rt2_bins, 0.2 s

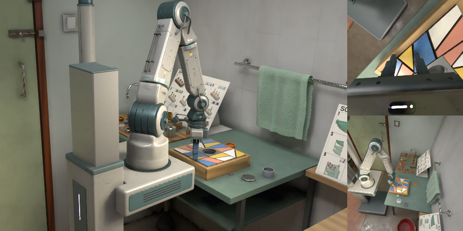R 355 56 72, 0 -1 -100, 69 72 -1, 39. Base. Camera -771 -1030 717, 65 70 -29, 74 -67 3

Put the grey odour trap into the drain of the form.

0 137 118 134 128 128 128 164 128 128 128
